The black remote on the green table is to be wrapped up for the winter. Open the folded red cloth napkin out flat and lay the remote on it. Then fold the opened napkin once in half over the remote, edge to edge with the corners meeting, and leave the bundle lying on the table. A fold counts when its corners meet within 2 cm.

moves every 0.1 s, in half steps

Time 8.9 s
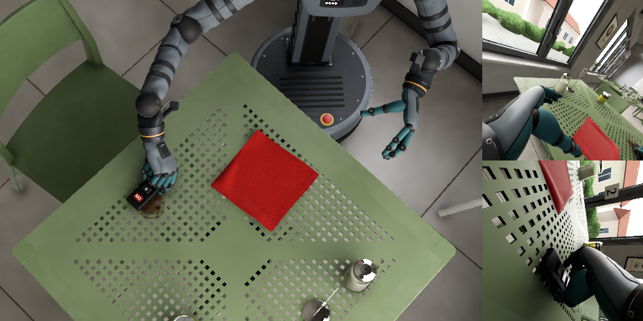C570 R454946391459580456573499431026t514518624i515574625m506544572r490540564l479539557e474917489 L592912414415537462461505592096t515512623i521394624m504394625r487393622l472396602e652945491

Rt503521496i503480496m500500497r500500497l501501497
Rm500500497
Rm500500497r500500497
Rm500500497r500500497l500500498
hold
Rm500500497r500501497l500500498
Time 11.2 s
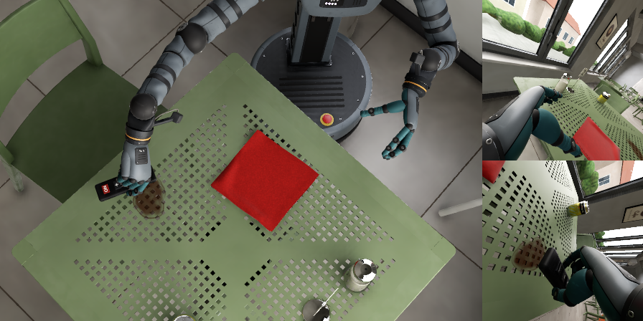C570 R438931387448584483531500405026t514519624i516574625m506545562r490543556l478542551e478906476 L592912414415537462461505592096t515512623i521394624m504394625r487393622l472396602e652945491

R472542489499528504500
R482546493497528506500
R490546496499528507500
R496540499499526507500
R500532500497524506500
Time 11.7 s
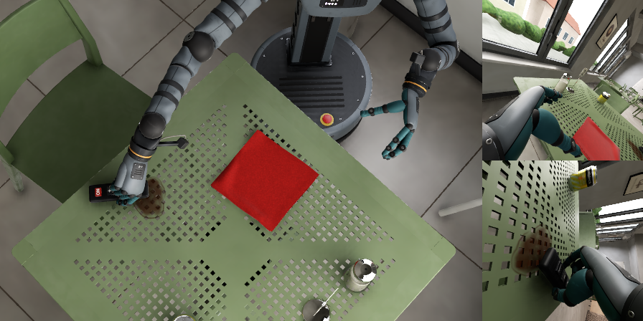C570 R433943385441581497505500400026t514519624i516574625m506545562r490543556l478542551e483908472 L592912414415537462461505592096t515512623i521394624m504394625r487393622l472396602e652945491

R501526501499518504500
R503520503
R504512504
hold
hold
R501504504t502516497i501485497
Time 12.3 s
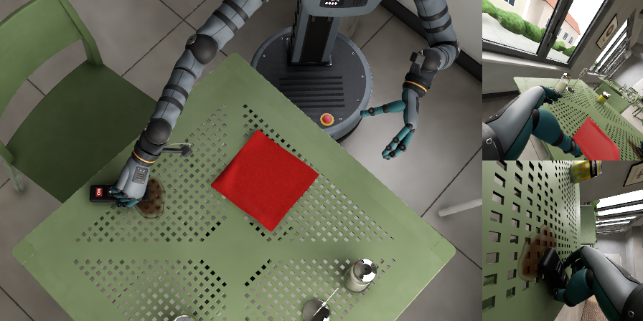C570 R433946385440580500500499400026t514519624i515574625m506545562r490543556l478542551e485910471 L592912414415537462461505592096t515512623i521394624m504394625r487393622l472396602e652945491

Rt501505499i500495499
Rt500499500i500501500
Rt500499500
Rt501498500i501502500
Rt501498500i501503500
Rt501495500i501506500m500499502r500499501l500499501
Rt501492500i500509500m500499506r500499502l500500503
Rt501492500i500510500m500498507r500498506l500499504
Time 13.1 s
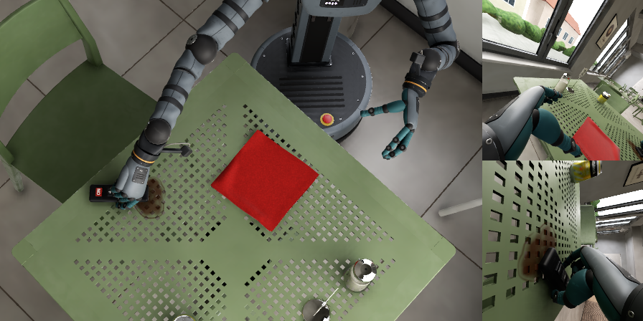C570 R433946385440580500500499400034t514513624i515579625m506544565r490542557l478541552e485910471 L592912414415537462461505592096t515512623i521394624m504394625r487393622l472396602e652945491

Rt502494500i500508500m500499507r500499504l501497504
Rt502496500i500505500m500500506r501497504l501498505
Rr500498503l501500503
Rt503498500m500501503r500499503l500501503
R504500504t502505500i501495500r500501503l501500502
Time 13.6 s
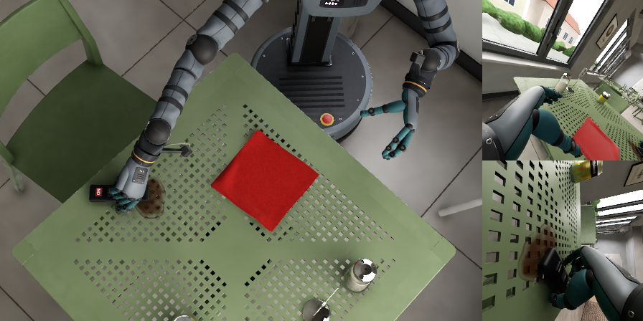C570 R433946385440580500500500400043t514507624i515587625m506544573r490539563l478540558e485910470 L592912414415537462461505592096t515512623i521394624m504394625r487393622l472396602e652945491

R504496504t502514500i501487500m500500498r500502500l501500500
R503488503t502521498i502479499m500500497r500501498l501500498
R504476504499498499500t501519498i501482498r500500497
R518454507490488493500t499493500i499506500m500500502r500500502l500499501
R535438512483476489500t499489500i499509500r500500502l500500502
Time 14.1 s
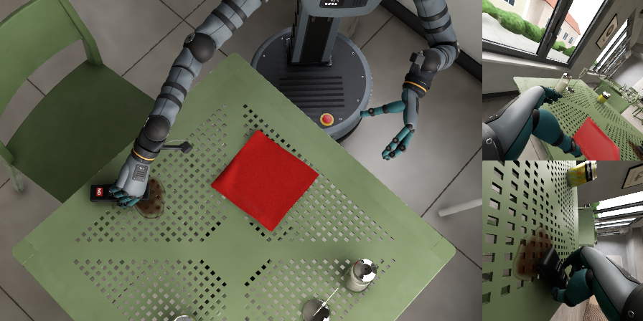C570 R435941385442581495504497400027t515519624i515576625m506544572r490540563l479540557e482910473 L592912414415537462461505592096t515512623i521394624m504394625r487393622l472396602e652945491

R558440518479468487500t499488500i499510500r500501503l500500502
R581450520477462486500t500494500i500505500r500500502l500500501
R594462522477462486500t500499500i500501500e464510563
R598470520480462489500t500502500i500498500
R599478519484464490500
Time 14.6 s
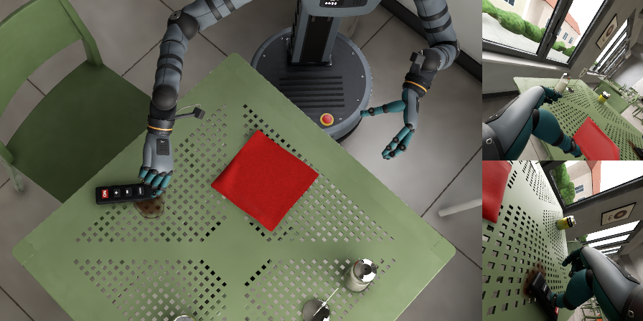C570 R457929388458582462534475409040t515509624i515584625m506544574r490540566l479539560e472914490 L592912414415537462461505592096t515512623i521394624m504394625r487393622l472396602e652945492

R601484517490466493500
R601490517496466496500
R602492516501468496500
R602494516507470496500
R603498515514470497500
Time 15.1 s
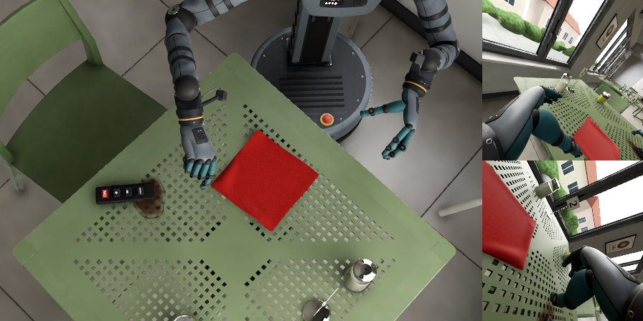C570 R485926391475583450559471424039t515510624i515583625m506544574r490540566l479539560e471915494 L592912414415537462461505592096t515512623i521394624m504394625r487393622l472396602e652945492

R602500513520470497500
R601504512525472497500
R599508510532472495500
R598514509537472497500
R593522508541470495500
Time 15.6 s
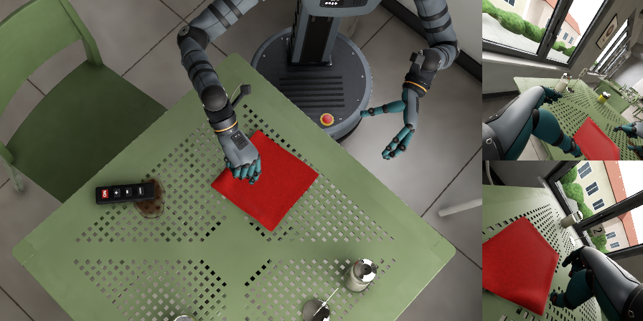C570 R513929394490594469577488438039t515510624i515583625m506544574r490540566l479539560e480915478 L592912414415537462461505592096t515512623i521394624m504394625r487393622l472396602e652945491

R581528506544470493500
R557532502541474493500
R533532501534478491500
R514520503520488494500
hold
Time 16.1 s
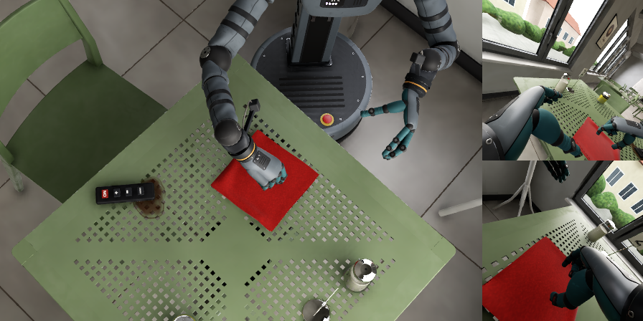C570 R526937395500600500589500454039t515510624i515583625m506544574r490540566l479539560e494912464 L592912414415537462461505592096t515512623i521394624m504394625r487393622l472396602e652945491

R500498503500500500500
hold
hold
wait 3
R501498504
hold
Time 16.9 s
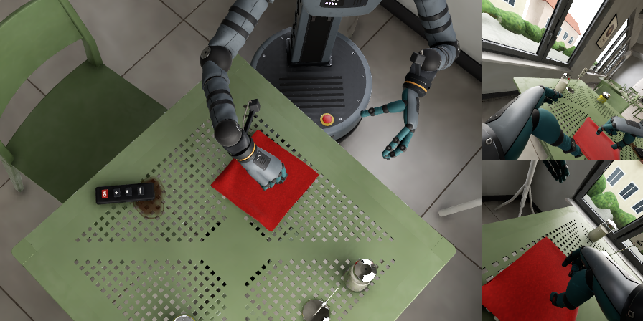C570 R526937396500600501589500454039t515510624i515583625m506544574r490540566l479539560e494912464 L592912414415537462461505592096t515512623i521394624m504394625r487393622l472396602e652945492

hold
hold
Re497494500
Re489484503
Re482472504
Re482468504
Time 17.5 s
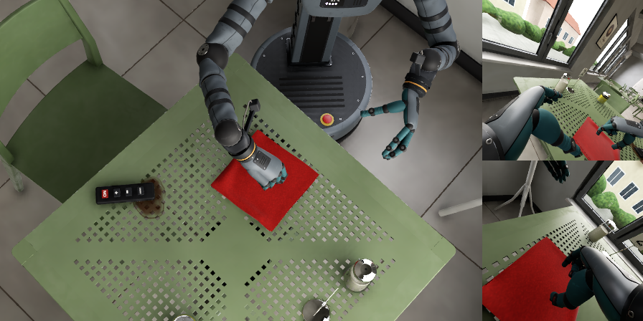C570 R527937396500600501589500454039t515510624i515583625m506544574r490540566l479539560e491908464 L592912414415537462461505592096t515512623i521394624m504394625r487393622l472396602e652945491

Re484468504
Re487470504
Re490468502
Re492468503
Re494468500
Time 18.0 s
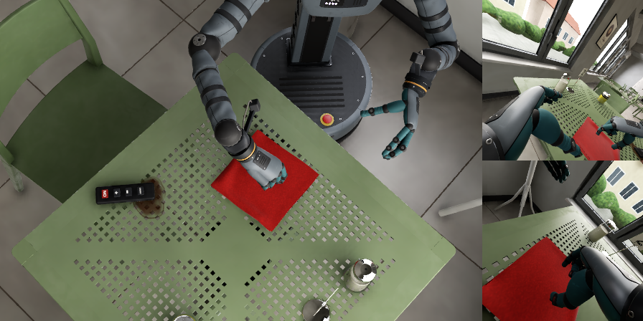C570 R526937396500600501589500454039t515510624i515583625m506544574r490540566l479539560e487899466 L592912414415537462461505592096t515512623i521394624m504394625r487393622l472396602e652945492

Re496470501
Re499470499
Re499470499
Re501470499 Le501498499
Re504470499
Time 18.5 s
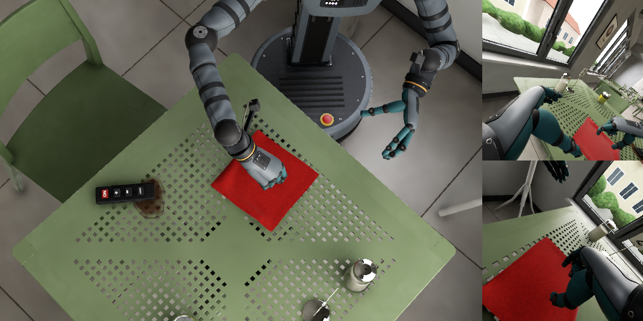C570 R526937396500600501589500454039t515510624i515583625m506544574r490540566l479539560e485891467 L592912414415537462461505592096t515512623i521394624m504394625r487393622l472396602e652945492

Re507468496
Re507470499
Re508472497
Re511472494
Re513472496
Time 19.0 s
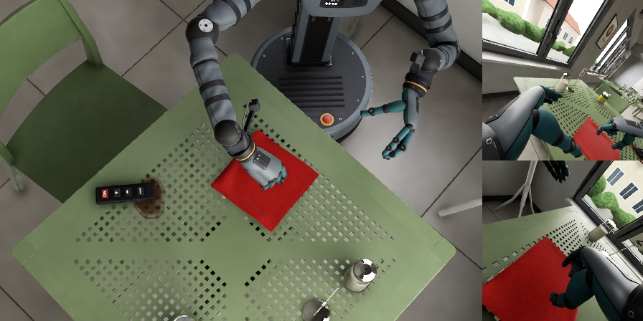C570 R526937396500600501589500454039t515510624i515583625m506544574r490540566l479539560e486882467 L592912414415537462461505592096t515512623i521394624m504394625r487393622l472396602e652945491

Re514474494
Re514478494
hold
hold
hold
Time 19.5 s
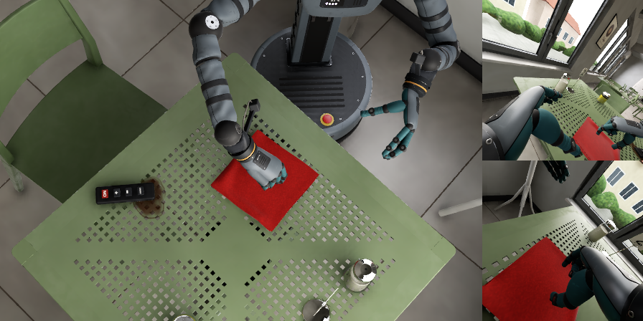C570 R526937396500600501589500454039t515510624i515583625m506544574r490540566l479539560e488877467 L592912414415537462461505592096t515512623i521394624m504394625r487393622l472396602e652945491

R500506503t500504500i500495500
R499512504t500510500i500489500
R499516504t500511500i500489500
R500516503t501503500i501497500
R500514503t501508499i501491499m500500498r500500498l500500498e499518499
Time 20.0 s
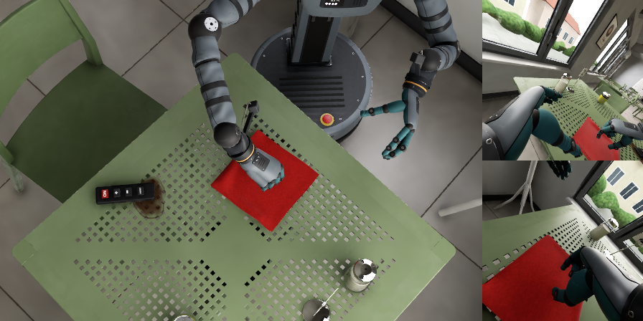C570 R526940396500600501589500454024t515520624i515573625m506544574r490540566l479539560e488879466 L592912414415537462461505592096t515512623i521394624m504394625r487393622l472396602e652945491

R499512501t500501500i500498500m500500501r499500500l501500500e499522496
R500512503t500503500m500500501e500518497
R500510503t500504500i500496500m500500501r500500501e501514496
R500510503t500500501i500501500
R500512503497500500500t500504499i500495499
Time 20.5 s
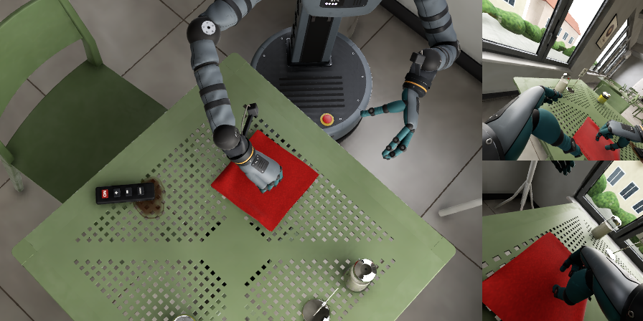C570 R526943396500600501589500454018t515524624i515569625m506543574r490540566l479539559e487883466 L592912414415537462461505592096t515512623i521394624m504394625r487393622l472396602e652945491

R501514501t500498500i500503500
R501514501t500499500
R501508501
R500506503501500501500i499502501
Rt499498501i499502501
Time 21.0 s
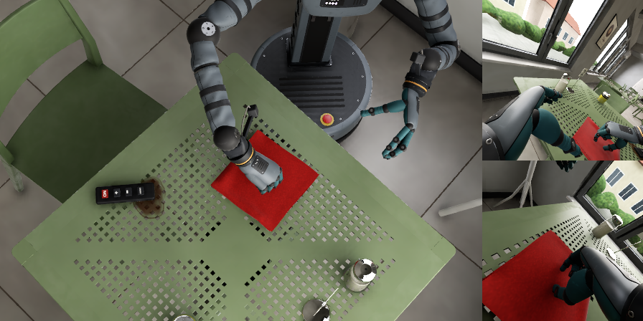C570 R526946395500600500589500454018t516524624i516570625m506544574r490540566l479539560e487884466 L592912414415537462461505592096t515512623i521394624m504394625r487393622l472396602e652945491

Rt499497501
R499506507i499503501
R496506521500502500500i499504500
R490506538500504500500t499496500
R488506555500504500500
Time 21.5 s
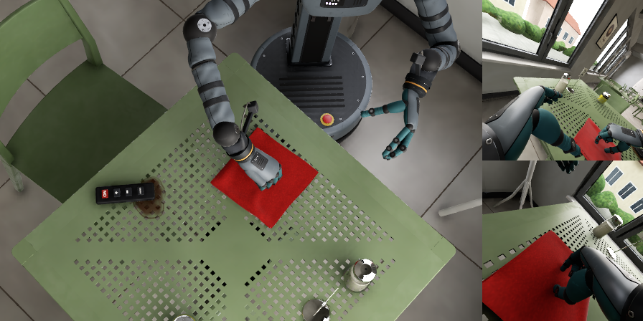C570 R525945399500600499588500453018t514525624i515571625m506544574r490540566l479539560e483883469 L592912414415537462461505592096t515512623i521394624m504394625r487393622l472396602e652945491

R488506564501504501500t501495501
R486506568503506500500t502495501
R485506567501506499500t502494501
R485506567501506499500
R486506568503506500500t502494501
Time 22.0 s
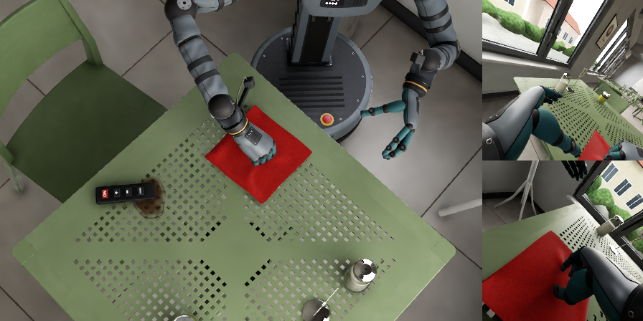C570 R522945415500600499585499448019t514523624i515571625m506544574r490540566l479539560e472883484 L592912414415537462461505592096t515512623i521394624m504394625r487393622l472396602e652945491

R486506568
R486506565501504501500t502494501
R489506557503506500500t502494501i500503501
R492506545503504500500i500501500
R496506527
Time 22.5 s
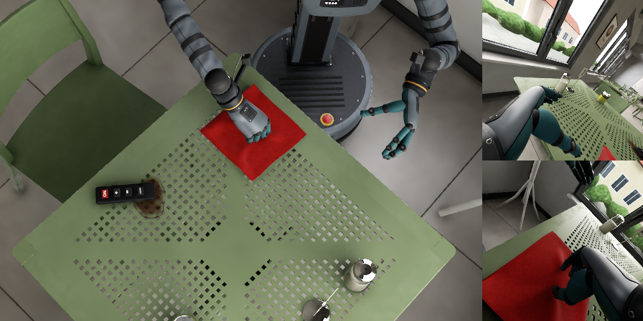C570 R519945430500600499583500444021t515522624i515572626m506544574r490540566l479539560e465887498 L592912414415537462461505592096t515512623i521394624m504394625r487393622l472396602e652945491

R499506513t502496501i500501500
hold
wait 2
Rt502496501 Li499500500m500507500r500502500
Li497500500m500533494r500520501l501508504
Li495500500m501556473r501552487l503537506
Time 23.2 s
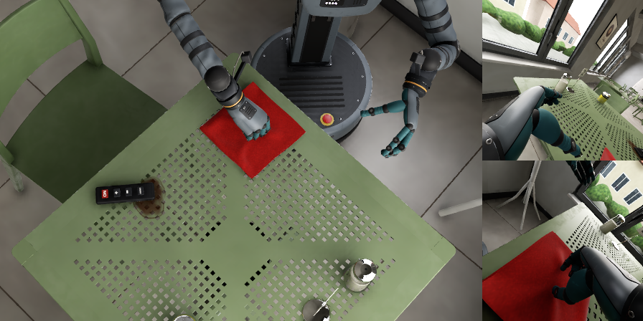C570 R519945431500600499583500444021t515522625i515572625m506544574r490540566l479539560e465887499 L592912414415537462461505592093t515512623i519394624m504415623r487405623l472400605e652945491

Rt503497500 Li495500500m502552456r502563458l507561486
Ri500500501 Lm502529460r502544447l507556457
Lm501509477r502516459l505528452
Rt502497500 Lm501503491r501502485l501504471
Lm500501494r500500498l500499493
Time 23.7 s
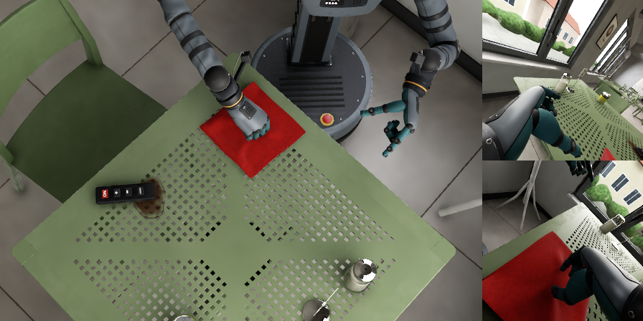C570 R519945431500600499583500444021t516521624i515571626m506543574r490540566l479539560e465887499 L592912414415537462461505592072t515512623i515395624m506457578r490460569l479461562e652945491

Ri500501499 Lm500500496r500500498l500500498
R500504506500496500500t500498500 L500498503494502497500t500496501i500510502r500499496l500500498
R500496506501486499500 L501498507483508486500t500490502i500515502
R501488504503478500500 L503498508472516478500t500489501i500516501
R506480503500472500500t499502500i500498500 L503498511463520472500t500487500i500512500
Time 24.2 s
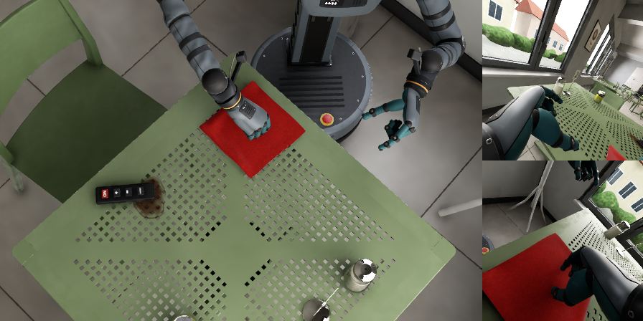C570 R519944431500600500589500455023t516520624i515572625m506544574r490540566l479539560e466887498 L592912415417541463470524592054t515502625i515411626m506457574r490460566l479461560e656944494

R508476500500468500500t500510499i501491499m500500498r500500498l500500498 L504498513460522469500t500490500i500511500
R510474501501466499500t500517497i502485497m500500497r500500497l500500497 L503500514460526469500t500489500i500512500
R514472500501466499500t499500500i499502500m500500501r500500501l500500501 L503500514462526468500t500488500i500512500
R521472498501466499500i499507501r500500502l500500502 L503500517462528468500t500489500i500506500
R525474500500466500500r500500502l500500502 L503500520462528471500t500490500i500505500
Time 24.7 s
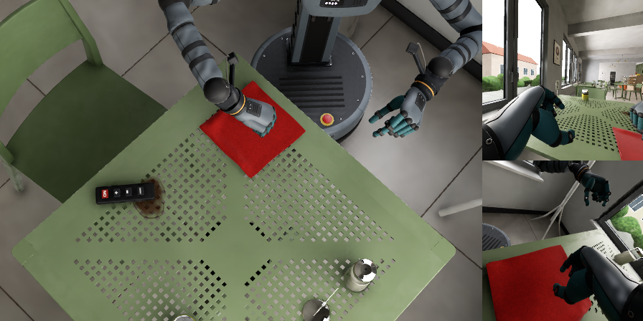C570 R523937431501600501599499486017t515525624i515569625m506543574r490540566l479539560e469884490 L593912419422552465505561579030t515485625i515425626m506457574r490460566l479461560e671934499

R528476500499468499500 L504500518464526473500t500495500i500501500
R528480500500470497500 L503500517469526475500t500495499i501511498m500500499l500500499e545428500
R527486498501474499500 L504502516473524476500t500501500i500502500m500499500l501500500e527450498
R527490498500476500500 L504502513476520479500t500499500m500500501l501500500e503492497
R528492500500476500500 L502500516474522480500t501486498i501511498m500500499r500500499l500500499e484528496
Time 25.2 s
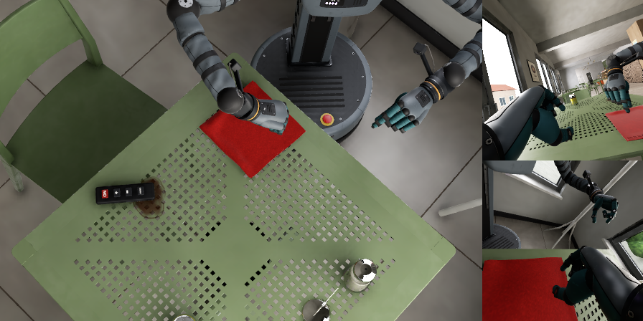C570 R530933430502600501599498512020t515523624i515571625m506544574r490540566l479539560e474881481 L594913422427559466535575556023t515481624i516429625m506456574r490460566l479461560e680921500

R533496498500472500500 L500502523470528476500t500499500i499499500m500501500r500500501l499500500
R537500497500468497500 L502506524466534472500t499499500
R537502497500466497500 L503508525466536472500m500500501r500500501l500500501
R535506498499466499500 L503508525467536471500t500501500
R531510500499466499500 L503506523467538471500i500499500
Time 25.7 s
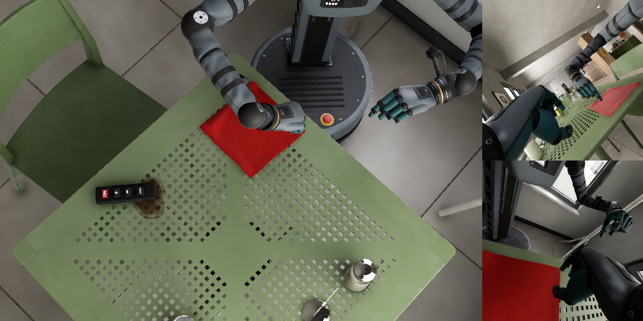C570 R540933429503600502591497542020t515523624i515571625m506544574r490540566l479539560e483880470 L595915429433567469566573516020t515478624i515429625m506457574r490460566l478461560e675927497

R524514501501466499500 L502508521469538472500
R517516500501466499500 L502510521469538472500
R511516500499470499500e535502473 L502510521470540471500
R508514500499472499500 L502508518471542472500
R504512501499474499500 L502508516473542473500
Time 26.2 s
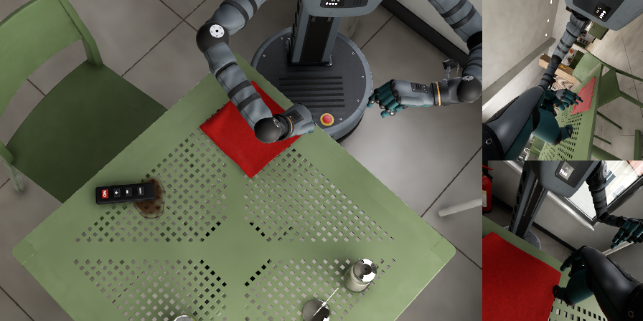C570 R544937428504600503574495567020t515523624i515571625m506544574r490540566l479539560e492882462 L596918434440575473579551468020t515477624i515429625m506457574r490460566l478461560e671925487

R503508503499484499500 L502508516473542473500
L500508514474542475500
L499506513474542475500e481466456
L500506511476544473500e483460458
L502504510477546475500
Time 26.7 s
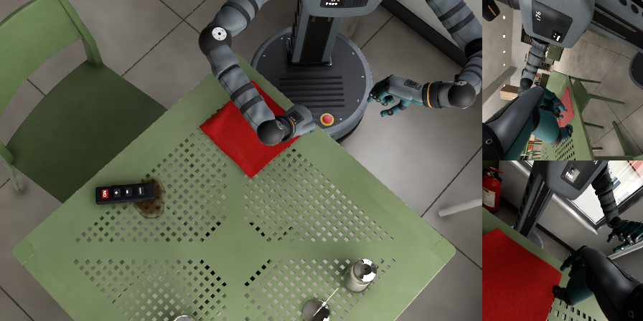C570 R544938428504600503571495570020t515523624i515571625m506544574r490540566l479539560e494883461 L597920437449582476566520427020t515477624i515429625m506457574r490460566l478461560e666917476

L500504508479544476500
L499504510480542478500
L500502508484536482500e483468475
L500500506490522490500
hold
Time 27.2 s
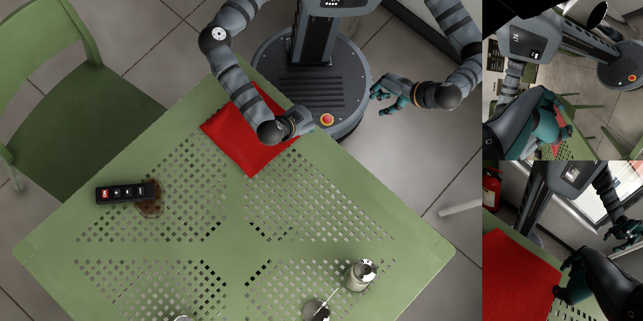C570 R544938428504600503571495570020t515523624i515571625m506544574r490540566l479539560e494882461 L597921438454586479542500409020t515477624i515429625m506457574r490460566l478461560e660910468

hold
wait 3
L499500504
hold
hold
hold
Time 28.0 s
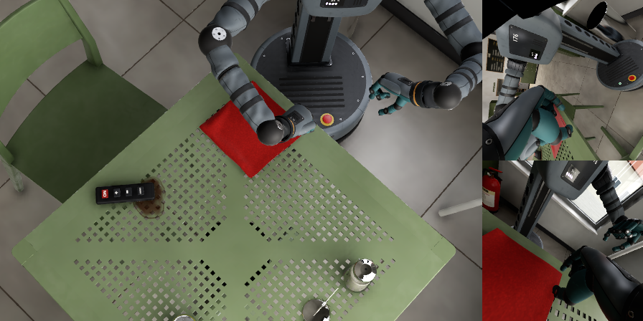C570 R544938428504600503571495570020t515523624i515571625m506544574r490540566l479539560e494883461 L597921439454586479542500409020t515477624i515429625m506457574r490460566l478461560e660910468

R499512504
R497524506501500501500
R497526506501502501500
R500522506
R499520504
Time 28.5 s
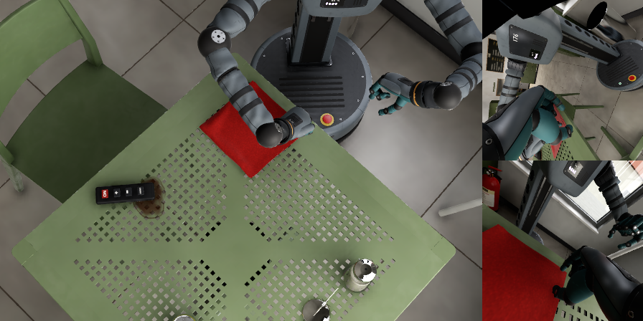C570 R543943429503600504572495570020t515523624i515571625m506544574r490540566l479539560e493885461 L597921438454586479542500409020t515477624i515429625m506457574r490460566l478461560e660910468

R500518503
hold
R500506503
L501500501
hold
Rt500502500i500498500
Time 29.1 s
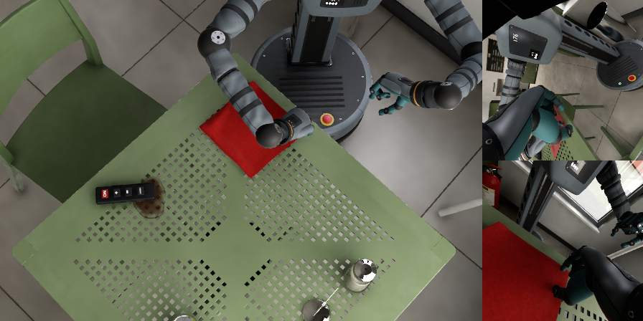C570 R543945429503600503572496570020t515523624i515571625m506544574r490540566l479539560e493886461 L597921439454586479542500409020t515477624i515429625m506457574r490460566l478461560e660910468

R499504501t500505500i500496500
R497502500
R497502500i500496500
R497502500t500503500i500496500
R497502500t500503500i500496500
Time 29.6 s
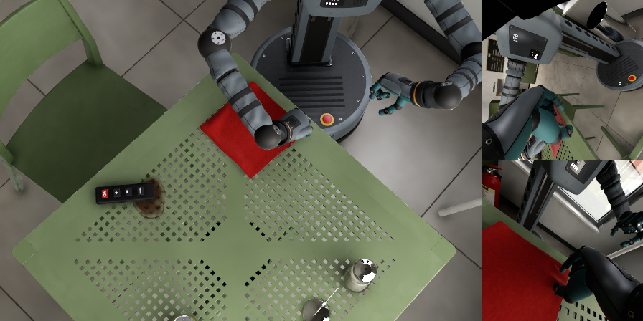C570 R542945428503600503572496570012t515528624i516566625m506543574r490540566l479539560e493886461 L597921439454586479542500409020t515477624i515429625m506457574r490460566l478461560e660910468

R497502500i500496500
R497502500t500503500i500495500
R496502499i500495500
R496502499t500502501i500495500
R497500500t500502501i501495500
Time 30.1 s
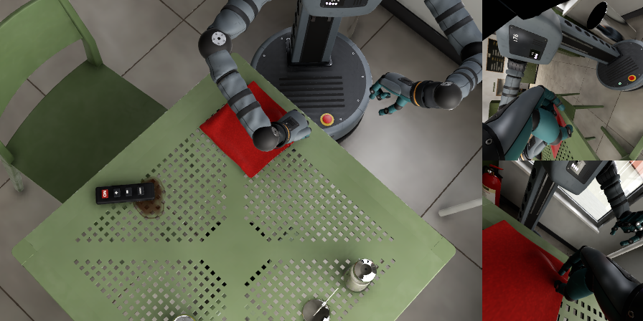C570 R541945427503600503572495570003t515533624i516559626m506543574r490540566l479539560e493886461 L597921439454586479542500409020t515477624i515429625m506457574r490460566l478461560e660910468

R497500500t500502501i501495500
R496500499t500504500i501495500
R496500499t500504500i500495500
R496500499t500504500i500495499
Rt500504500i501494499
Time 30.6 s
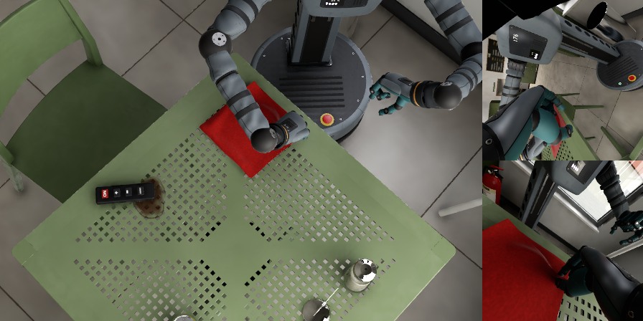C570 R540945426503600504572495570000t515538624i516553626m506543574r490540566l479539560e494887461 L597921438454586479542500409020t515477624i515429625m506457574r490460566l478461560e660910468

Rt500504500i501494498
Rt500505500
R500498500i500498499
R496488496t500507498i501492498m500500499r500500499
R490476490t501512495i502486495m500500497r500500497l500500497
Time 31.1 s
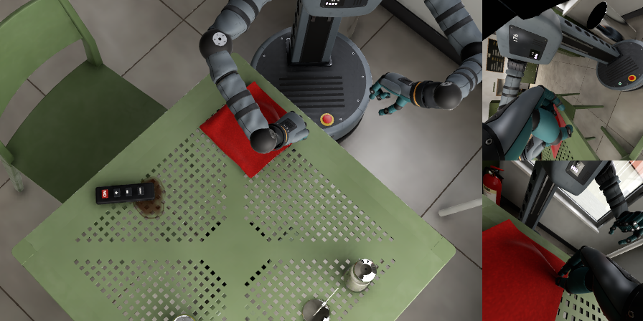C570 R540944425503600504572495570000t515540625i516554626m506544574r490540566l479539560e494886460 L597921438454586479542500409020t515477624i515429625m506457574r490460566l478461560e660910468

R486470486t501516493i503481493l501500497
R486470483m500500497r500500497
R486472483m500500497r500500497l501501497
R486476486t501517494m500500497r500500497e518486493
R491486492m500500497r500500497e515492493
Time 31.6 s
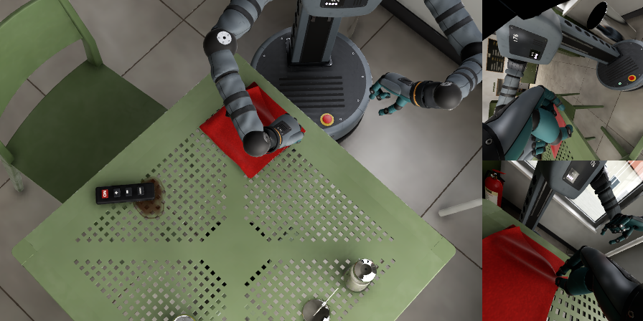C570 R535936420503600503572495570000t515539625i520553626m506544569r490540561l479540555e497884459 L597921438454586479542500409020t515477624i515429625m506457574r490460566l478461560e660910468

Rm500500497r500500497l500500498
Rm500500497l500500498
Rm500500497r500501497l500500498
Rm500500497l500501498
hold
Rm500501498r499501499
Rl500501499
Rr499501499
Rr500502499
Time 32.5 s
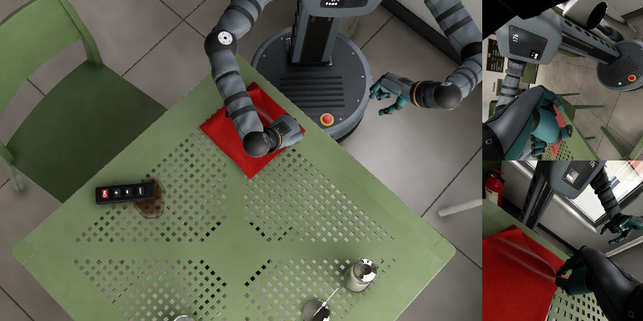C570 R535936420503600504572495570000t515540625i520553626m506545563r490542556l478542551e497883459 L597921438454586479542500409020t515477624i515429625m506457574r490460566l478461560e660910468

hold
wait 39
R490486496494514500500 Lt500498500i500502500
R479470485487528502500 Lt500495499i500505499m500500499r500500499l501500499
R469454475484536502500 Lt500499500i500502500m500499500l501500500
R461446465483540500500 L496500501t500495499i500506499m500500499l500500499e500492497
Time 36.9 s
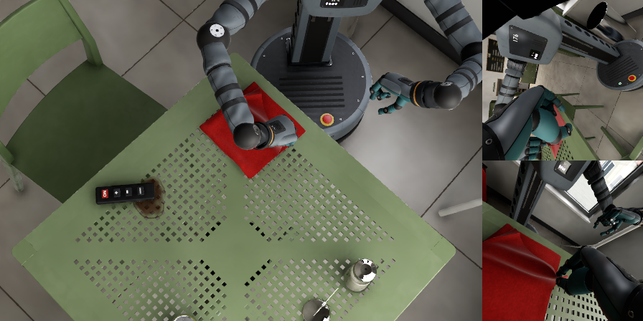C570 R531931416502600496583501556000t514540624i520553626m506545563r490543556l478542551e492880463 L597921439454586479542500409015t515474624i515432625m506457574r490460566l479461559e660910468

R454442458482542499500 L479500496500500497500t501488498i502512497m500500497r500500497l500500498e491484489
R450442454480542497500 L457500489t500499500i500502500m500500501r499500500l500500501e476478476
R447446451482542496500 L433500482503500497500t499505501i499495501m500500501r500500501l500500501e454482466
R444452448480542495500 L418504478503500497500t499508502
R440462447480540495500 L408508477500500497500
